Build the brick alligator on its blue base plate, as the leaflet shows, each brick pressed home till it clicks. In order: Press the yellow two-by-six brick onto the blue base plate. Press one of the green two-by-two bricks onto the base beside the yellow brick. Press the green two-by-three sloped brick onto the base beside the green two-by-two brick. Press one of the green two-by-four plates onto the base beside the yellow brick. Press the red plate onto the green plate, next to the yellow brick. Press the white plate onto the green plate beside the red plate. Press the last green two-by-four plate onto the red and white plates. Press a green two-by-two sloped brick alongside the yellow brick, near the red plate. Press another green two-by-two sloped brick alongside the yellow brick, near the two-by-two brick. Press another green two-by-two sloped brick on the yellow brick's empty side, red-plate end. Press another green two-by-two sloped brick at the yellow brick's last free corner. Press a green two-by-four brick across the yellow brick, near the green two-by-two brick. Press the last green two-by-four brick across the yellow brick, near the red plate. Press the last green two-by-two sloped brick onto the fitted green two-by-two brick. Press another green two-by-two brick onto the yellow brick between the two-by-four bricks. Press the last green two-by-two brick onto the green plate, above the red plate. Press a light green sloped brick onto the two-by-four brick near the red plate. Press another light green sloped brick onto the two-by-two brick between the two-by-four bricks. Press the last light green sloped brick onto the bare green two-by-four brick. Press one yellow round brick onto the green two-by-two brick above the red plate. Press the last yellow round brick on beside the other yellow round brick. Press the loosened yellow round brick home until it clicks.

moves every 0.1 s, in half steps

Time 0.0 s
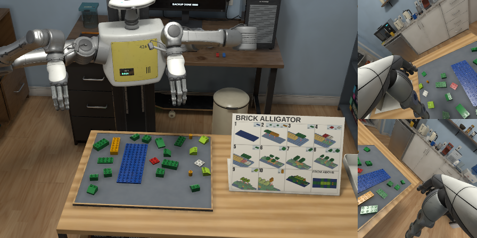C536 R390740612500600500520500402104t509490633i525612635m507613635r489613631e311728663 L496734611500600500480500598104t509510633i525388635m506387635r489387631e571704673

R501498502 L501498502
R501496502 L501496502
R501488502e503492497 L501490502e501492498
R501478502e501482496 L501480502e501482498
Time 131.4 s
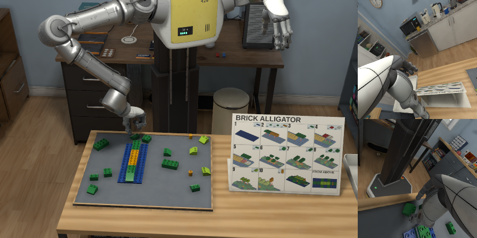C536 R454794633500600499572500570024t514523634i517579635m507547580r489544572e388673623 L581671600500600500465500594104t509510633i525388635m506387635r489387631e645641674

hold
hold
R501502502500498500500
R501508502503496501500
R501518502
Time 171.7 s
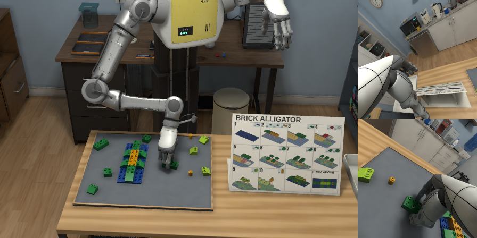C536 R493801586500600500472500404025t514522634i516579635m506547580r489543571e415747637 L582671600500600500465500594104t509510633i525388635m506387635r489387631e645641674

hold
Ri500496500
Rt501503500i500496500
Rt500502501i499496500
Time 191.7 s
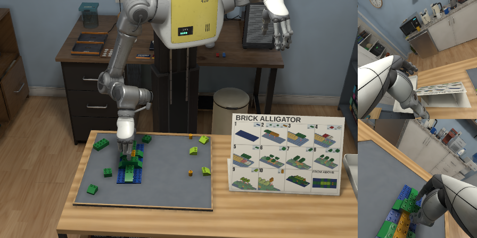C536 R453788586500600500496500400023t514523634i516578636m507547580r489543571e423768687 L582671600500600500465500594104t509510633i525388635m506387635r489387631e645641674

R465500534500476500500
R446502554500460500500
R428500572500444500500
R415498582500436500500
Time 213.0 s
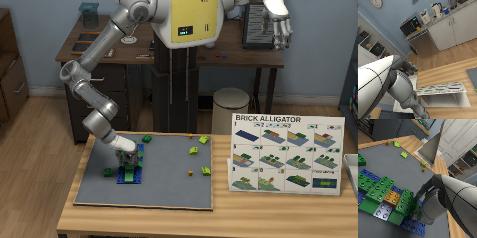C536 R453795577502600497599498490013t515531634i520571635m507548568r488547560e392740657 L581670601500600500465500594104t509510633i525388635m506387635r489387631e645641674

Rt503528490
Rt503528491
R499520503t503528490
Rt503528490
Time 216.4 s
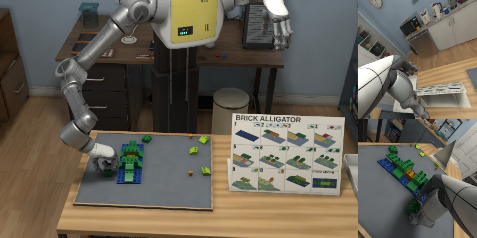C536 R431800574500600500599500517024t514523634i517579636m506547580r489544571e390733650 L581671600500600500465500594104t509510633i525388635m506387635r489387631e645641674

R502504504
hold
hold
R501498502i499498500
Rt500504501i499495500
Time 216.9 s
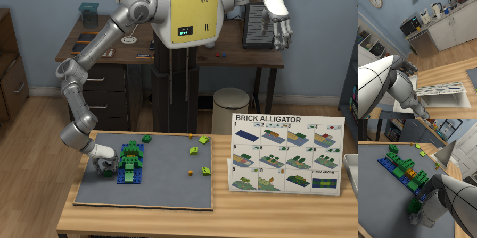C536 R431801574500600500599500517024t514523634i516578636m506547580r489544571e390734650 L581671600500600500465500594104t509510633i525388635m506387635r489387631e645641674

Ri500494500
Rt501504500i500494499
Rt501505500i500494500
Rt501505500i500495500
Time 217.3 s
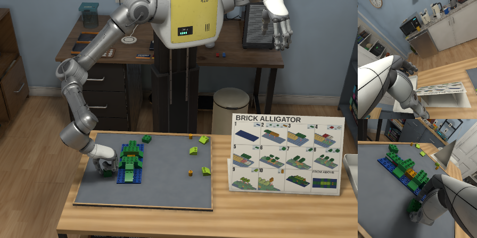C536 R431801574500600500599500517016t515527634i516573636m506547580r489544571e390734650 L581671600500600500465500594104t509510633i525388635m506387635r489387631e645641674

Rt500504499i500496499
Rt501515496i502486495m500500498r500500498
Rt502525492i504476491m500500496r500500497
Rt502528490i504474490r500500497
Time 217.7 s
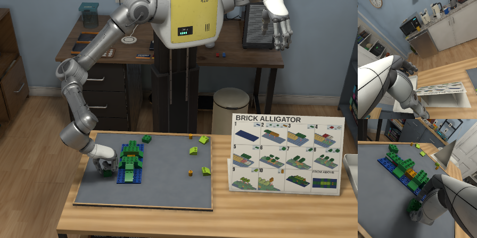C536 R431801574500600500599500517014t515529634i517571635m507547577r489544569e390734650 L581671600500600500465500594104t509510633i525388635m506387635r489387631e645641674

R501494502t503528490i504473490m500500497r500500497
R501482502t502528490m500500497r500500497
R502468504t503527490m500500497r500500497
R505456506t502527491m500500497r500501497
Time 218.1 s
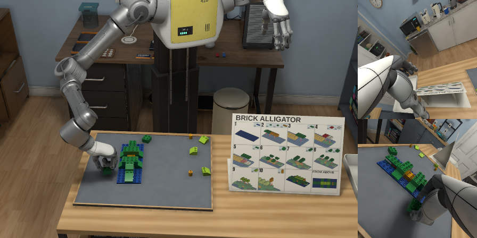C536 R431798574500600500599500517013t515530634i516571635m507547574r489544565e389732650 L581671600500600500465500594104t509510633i525388635m506387635r489387631e645641674

R512450512500502500500t502527491m500500497r500501497
R528448527500506500500t502527491m500500497r500501497
R546454542500510500500t502527491m500500497
R564474556500514500500t502527491m500501497r500501498
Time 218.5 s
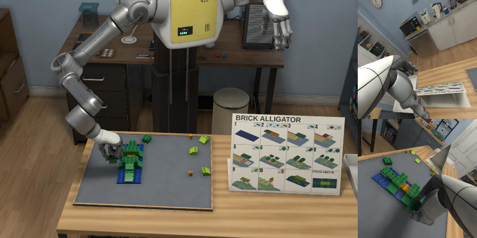C536 R438787580499600499599501512013t515530634i516571635m507547569r489545562e385729655 L581671600500600500465500594104t509510633i525388635m506387635r489387631e645641674

R571490562500516500500t502527491
R567498559501514497500t502527491r500502499
R556500549501512497500t502527491
R535502532t502527491
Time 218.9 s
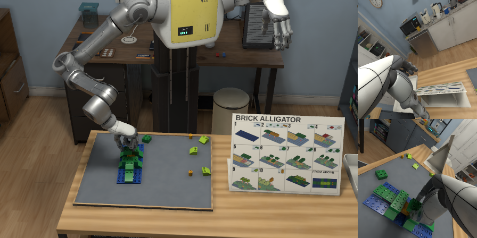C536 R451786591499600500600501502014t515530634i516571635m507548568r489547560e384733663 L581670600500600500465500594104t509510633i525388635m506387635r489387631e645641674

R517502517500504500500t502527491
R506502508t502527491
R502500504499500498500t502527491
Rt502527491
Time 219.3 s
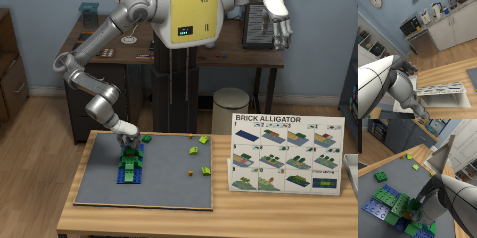C536 R453787593500600500600500500014t515530634i516571635m507548568r489547560e384734665 L581671600500600500465500594104t509510633i525388635m506387635r489387631e645641674

Rt502527491
R501498502498500501500t502527491
R501500502491500500500t502527491
R500502504484500499500t501527491
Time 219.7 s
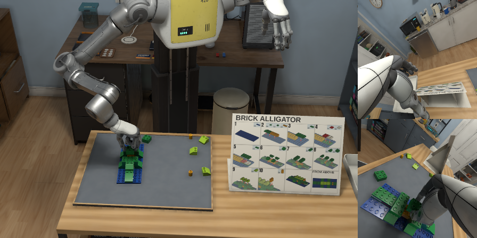C536 R453788592500600495600500501014t515530634i516571635m507548568r489547560e384735666 L581671600500600500465500594104t509510633i525388635m506387635r489387631e645641674

R501504506481500498500t501527491
R502508508482500500500t501527491
R501508506t501527491
R502506504496500500500t501527491
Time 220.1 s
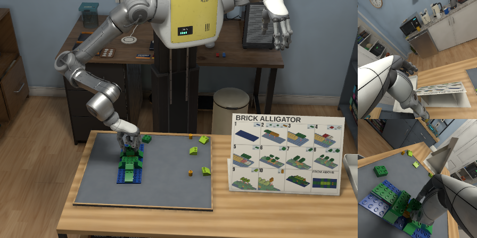C536 R453789593501599486600500501014t515530634i516571635m507548568r489547560e384736672 L581670600500600500465500594104t509510633i525388635m506387635r489387631e645641674

R501504502t501527491
Rt501527491
R501500506t501527491
R502498508t501527491e505508502
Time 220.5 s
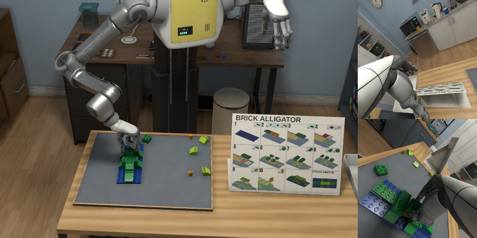C536 R453790593501599485600499501014t515530634i516571635m507548568r489547560e384737673 L581671600500600500465500594104t509510633i525388635m506387635r489387631e645641674

R501498506t501527491
R501500502503500501500t501527491
R502504499512500501500t501527491
R501506497518500500500t501527491
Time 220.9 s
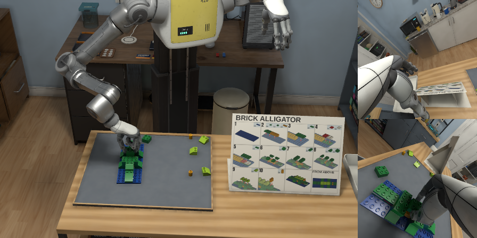C536 R453791593500600491600500501014t515530634i516571635m507548568r489547560e385737671 L581670600500600500465500594104t509510633i525388635m506387635r489387631e645641674

R500508496518500500500t501527491
R501508497513500500500t501527491
R502506499t500527491
R501504502502500499500t500527491
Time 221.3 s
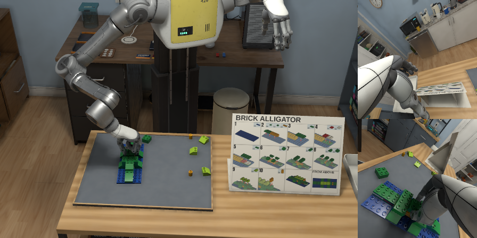C536 R453793593500600499600500501014t515530634i516571635m507548568r489547560e386737666 L581671600500600500465500594104t509510633i525388635m506387635r489387631e645641674

R501506502t500527491
R501506502t500527491
R501504502t500527491
Rt500527491
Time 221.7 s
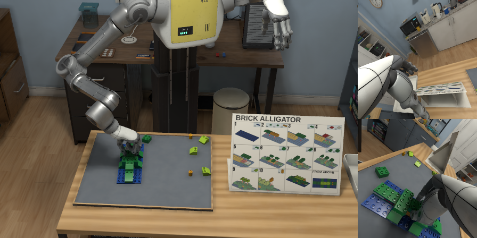C536 R453794593501600499600499501014t515530634i516571635m507548568r489547560e386738666 L581671600500600500465500594104t509510633i525388635m506387635r489387631e645641674

R501500502t500527491
Rt500527491
Rt500527491
R501498502t500527491
R501496502t500527491
R501496502500502500500t500527491
R503498501t500527491
R504500503t500527491
